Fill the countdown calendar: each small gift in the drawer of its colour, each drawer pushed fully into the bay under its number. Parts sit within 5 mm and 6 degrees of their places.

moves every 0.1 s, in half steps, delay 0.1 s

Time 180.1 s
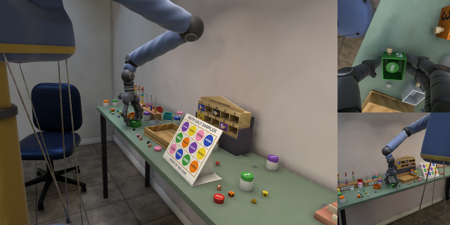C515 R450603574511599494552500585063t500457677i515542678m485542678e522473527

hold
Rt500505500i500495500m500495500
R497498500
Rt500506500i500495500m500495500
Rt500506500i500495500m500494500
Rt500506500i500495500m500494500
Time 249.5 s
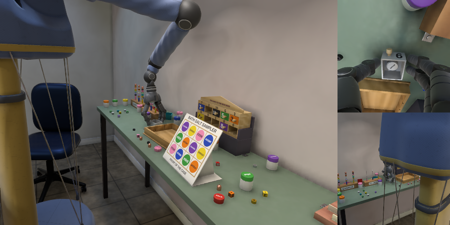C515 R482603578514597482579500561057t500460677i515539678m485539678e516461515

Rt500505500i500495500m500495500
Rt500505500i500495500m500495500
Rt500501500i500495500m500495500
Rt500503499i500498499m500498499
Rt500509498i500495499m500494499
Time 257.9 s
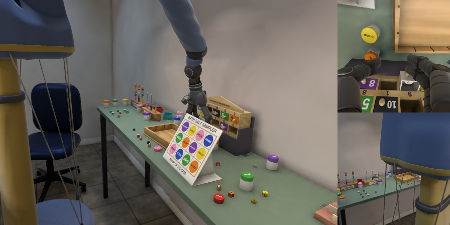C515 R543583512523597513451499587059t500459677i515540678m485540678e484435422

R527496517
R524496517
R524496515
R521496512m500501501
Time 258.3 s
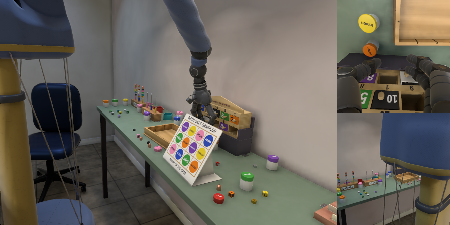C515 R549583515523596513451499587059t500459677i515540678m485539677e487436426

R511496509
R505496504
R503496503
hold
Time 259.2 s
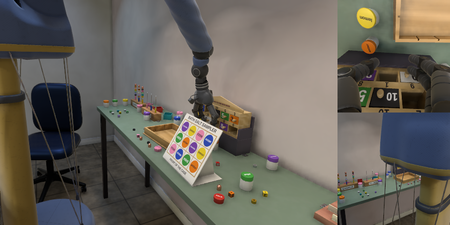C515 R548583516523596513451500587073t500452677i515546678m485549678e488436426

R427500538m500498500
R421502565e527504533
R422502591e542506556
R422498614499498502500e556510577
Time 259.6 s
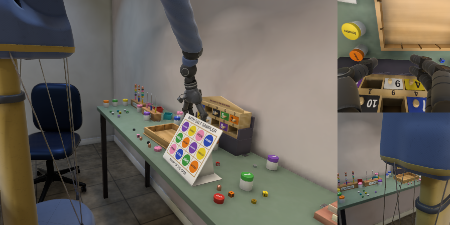C515 R532584529523596513452500588075t500451677i515547678m485549678e492437431

R426496618497488503500e557512585
R440492611497474503500e551506580
R453490596497454503500
R463490583496436505500
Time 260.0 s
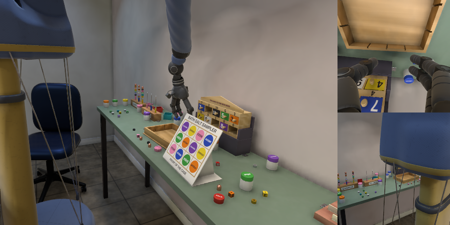C515 R520584550520597515440500580075t500451677i515547678m485548678e503438448

R469490573495426506500
R474490569493424505500e529498560
R476492571492422504500e533494573
R476492571493422502500e532490581
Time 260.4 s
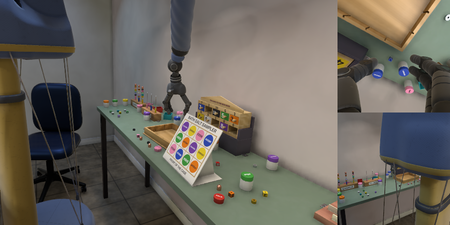C515 R513583568506598517405500531075t500451677i515548678m485548678e509438462

R476492571493422502500
R477496569492424501500
R479498570491424498500
R480498572493424496500e525492611
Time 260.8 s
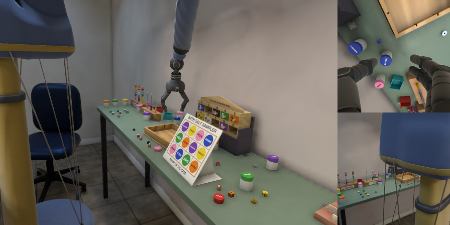C515 R509582583497599512403500474075t500451677i515548678m485548678e515436482

R482502573493422496500e521490616
R484504573492422494500e515500614
R486508571494424492500e508520600
R487512570495424493500
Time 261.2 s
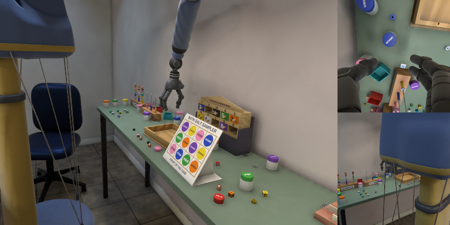C515 R506584596495600505428500431075t500451677i515548678m485548678e519436506

R490514572495426493500
R493518575496430492500
R493524572498444493500
R492530563499462494500
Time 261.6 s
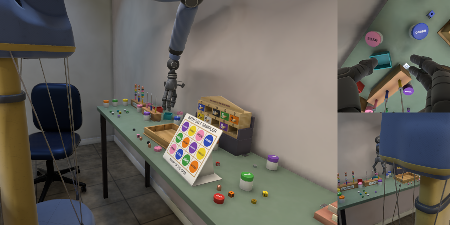C515 R505588612498600500473500404075t500451677i515548678m485548678e519438527

R493530546501480496500
R495524525e495516532
R498514509e497510516
hold
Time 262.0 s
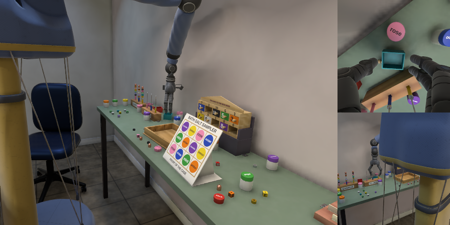C515 R504595620500600500486500401075t500451677i515548678m485548678e517440536

R497498500
R497496500500500500500
hold
R497498500
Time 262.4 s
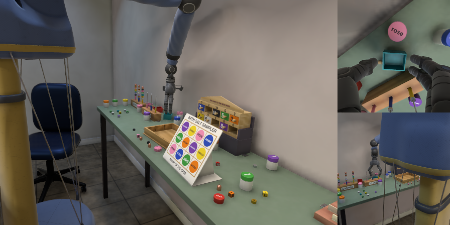C515 R504595620500600500486500401075t500451677i515548678m485548678e517440536

R497502500
R500506497
R500516497
R497526497
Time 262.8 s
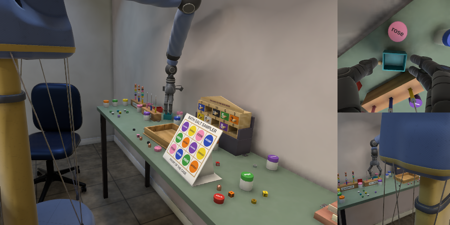C515 R504596620500600500486500401075t500451677i515548678m485548678e517442537

R496530499
R499526502e496536499
R497516500
R496506499
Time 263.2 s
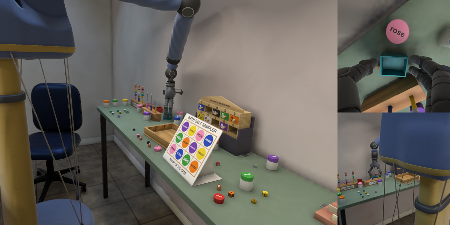C515 R504603620500600500486500401075t500451677i515548678m485548678e516447537

R497498500
hold
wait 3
R498496499
hold
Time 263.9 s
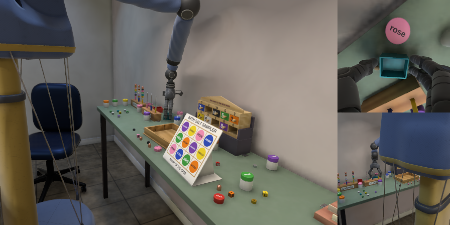C515 R504603620500600500486500401075t500451677i515548678m485548678e516447537

hold
Rt500502500i500498500m500498500
Rt500505500i500495500m500495500
Rm500495500
Rt500505500i500495500m500495500
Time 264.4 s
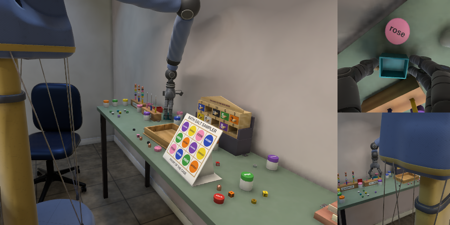C515 R504603620500600500486500401066t500455677i515543678m485544678e516447537

Rt500505500i500495500m500495500
Rt500505500i500495500m500495500
Rt500500499i500501500m500499500
Rt500505499i500497499m500497499
Rt500510498i500493499m500493499
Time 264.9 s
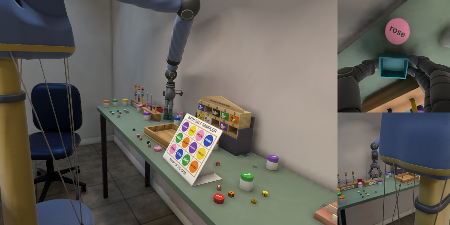C515 R504603620500600500486500401063t500456677i515542678m485542678e516447537

Rt500515497i500489498m500489498
hold
Rt500514497i500488498m500488498
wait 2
R498488499
R498474499500502500500
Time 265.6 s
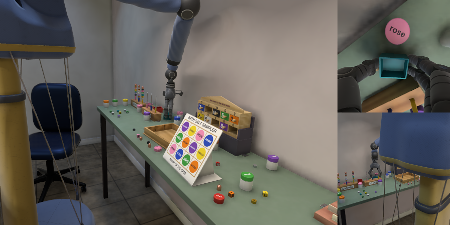C515 R504603620500600500486500401060t500459676i515541678m485541678e517447536

R497454500500508503500
R494434501499514504500
R490412502499518504500
R486396504499522504500e506452479
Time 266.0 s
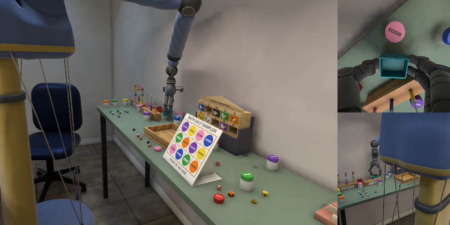C515 R504590620498600500477500403060t500459676i515541678m485541678e518441532

R486386501499532504500e506446474
R483384502499540504500e505452465
R472396500500540503500e504462467
R457412499500538503500
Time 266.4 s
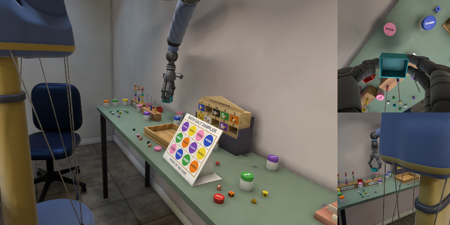C515 R501569620496600502455500410060t500459676i515541678m485541678e519430524

R438428500502538501500
R417450497502538501500
R396470497503542500500
R382486496503548497500e501510521
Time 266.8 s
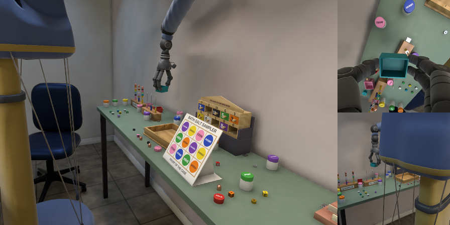C515 R487556620496600505432501427060t500459676i515541678m485541678e519428522

R374504495503552497500
R379522496500556497500e496530559
R386544500498558499500e492546573
R397558506497558500500e487558579
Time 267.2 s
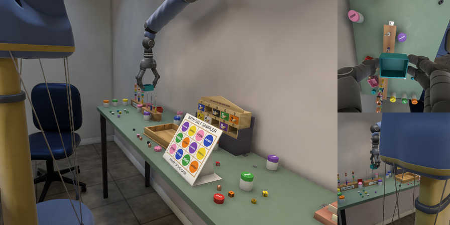C515 R462558619502600507409504459060t500459676i515541678m485541678e518434535

R416574508496554502500e482568576
R437584510497552503500e479572560
R458596510497550503500
R474600510499546502500
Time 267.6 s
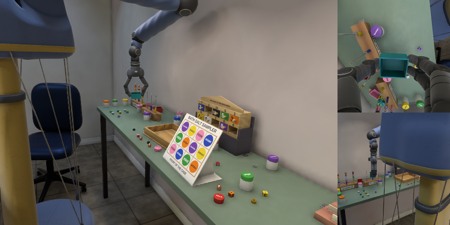C515 R445578621502600503400502502060t500459676i515541678m485541678e513449550

R480596509499538502500
R480582509499530502500e483562514
R477560509499524502500
R474542510500520503500
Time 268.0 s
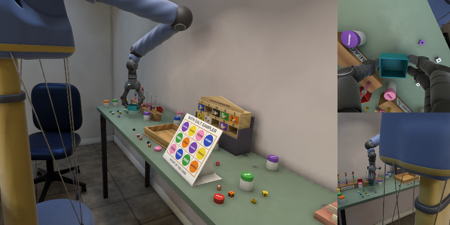C515 R441596623501600500403501526060t500459676i515541678m485541678e509463555

R481530508500516503500
R487526503500512500500
R493518502500508500500
R494512501
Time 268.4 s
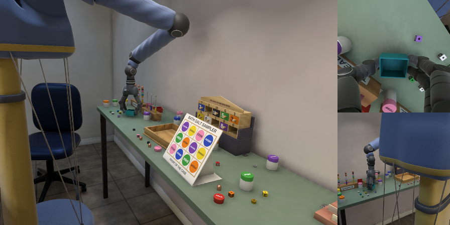C515 R438602624500600500406500535060t500459676i515541678m485541678e507469557

hold
hold
Rt500511498i500492499m500492499
R497496500t500504500i500497500m500497500
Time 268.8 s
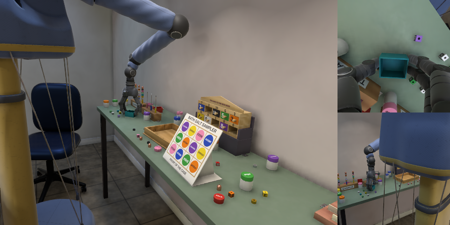C515 R438603624500600500407500536060t500458676i515540677m485540678e507469556

R497492500t500499500i500501500m500501500
R497484500t500498500i500502500m500502500
R497472500t500497500i500503500m500503500
R498462499t500496500i500504500m500504500
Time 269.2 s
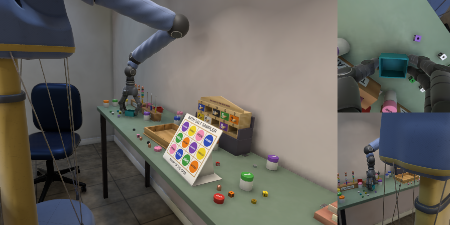C515 R438599624500600500406500535066t500455676i515543678m485543678e508467556

R498466499t500495500i500505500m500505500
R497476500
hold
R497494500
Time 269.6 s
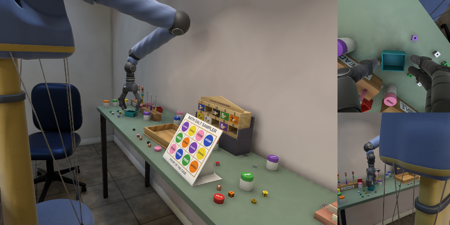C515 R438595624500600500406500535074t500451676i515547678m485547678e508465556

hold
hold
R497488503t500504500i500496500m500496500e504486501
R501474508t500512500i500488500m500488500
R508452519500502500500t500512500i500488500m500488500
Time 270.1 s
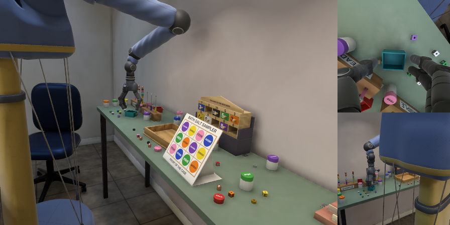C515 R439593625500600500406500535065t500455676i515543678m485543678e509462557

R513434531500504500500t500512500i500488500m500488500
R522412546500508500500t500512500i500488500m500488500
R525400554500514500500t500512500i500488500m500488500e506434518
R527392561498524499500t500512500i500489500m500488500
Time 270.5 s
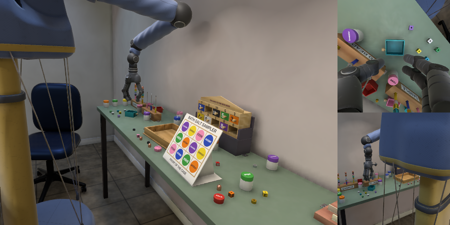C515 R443576634500600501409499541034t500471676i515528678m485528678e510451559

R529392565498530499500t500502500i500498500m500498500
R529394568500532500500t500508497i500494498m500493498
R531398572500534500500t500501500i500499500m500498500e494436529
R531412579498534499500t500508498i500494499m500493498
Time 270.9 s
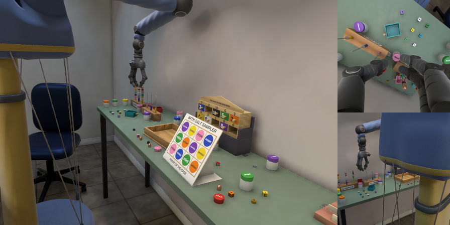C515 R451551651500600501423500564019t500479675i515521677m485520678e510437565

R530428587498532499500t500512496i500491497m500490497e475380562
R527454590500530500500t500499500i500500501m500499500e465368575
R528466598500530500500t500502500i500497500m500497500e459404575
R522494599501528498500t500493503i500503502m500505502e465478565
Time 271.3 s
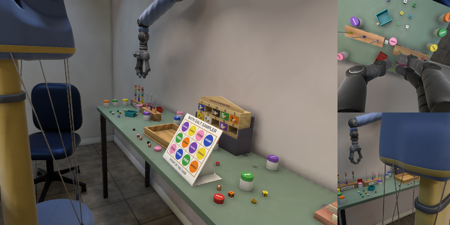C515 R457542668500600500437500577010t500483674i515517677m485515676e503416580

R516538588500528500500i500502501e469538560
R515554592501532498500
R509570596501534498500t500498501
R498586594501534498500
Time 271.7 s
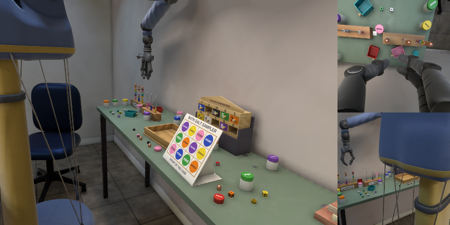C515 R461553688500600499456501590017t500479676i515519678m485519678e494425595

R490594588503534500500
R482600576504534498500e443590567
R478604568503532497500e434586565
R473608561503528497500e429590561
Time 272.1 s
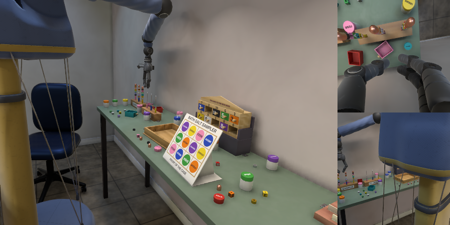C515 R458577707499600499482501598018t500479677i515519678m485519678e481442610

R472610552503522497500e428594553
R477598541503514497500e435582542
R483582530503506500500e445566530
R489560514503502500500
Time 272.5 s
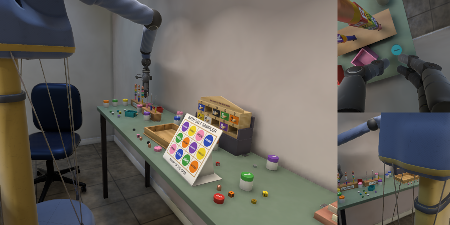C515 R455596716499600499492501600018t500479677i515519678m485519678e468458620

R493538502
R494518498
hold
hold
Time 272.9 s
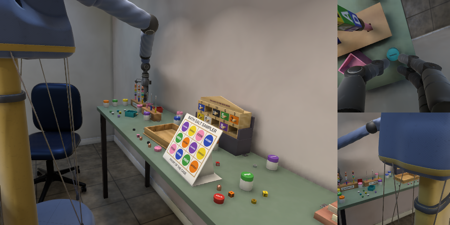C515 R454600716500600500491500600018t500479677i515519678m485519678e466462620

hold
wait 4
R496500499
R491502498
R488504498
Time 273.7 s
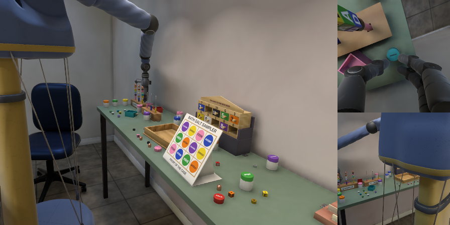C515 R453600716500600500491500600018t500479677i515519678m485519678e466462620

R488504498
R491506498
R496506499
R497508500
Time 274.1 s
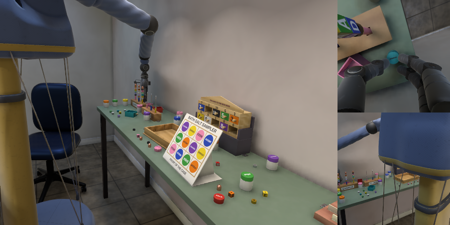C515 R452602715500600500491500600018t500479677i515519678m485519678e465463620

R497508500
R497510500
R497498500
hold
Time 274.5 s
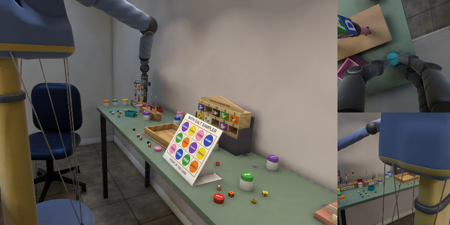C515 R452603715500600500491500600017t500479676i515519678m485519678e464464621

hold
hold
hold
R497498497
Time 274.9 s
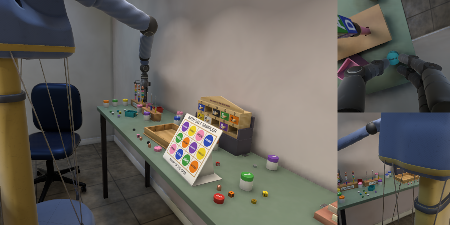C515 R452602716500600500491500600018t500479676i515520678m485519678e464464621

Rt500508499i500493498m500505500
Rt500512496i500491497m500509503
Rt500510496m500509502
Rt500505497m500509502
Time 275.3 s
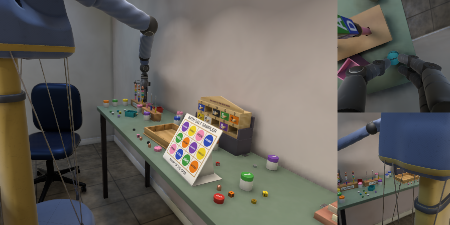C515 R452602715500600500491500600016t500484675i515518677m485526680e465464620

Rm500509502
Rt500505498m500509501
Rm500509501
Rt500505498m500509501
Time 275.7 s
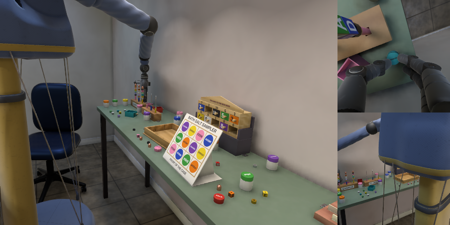C515 R452602715500600500491500600021t500484675i515518677m485536681e465464620

Rm500510501
hold
hold
hold
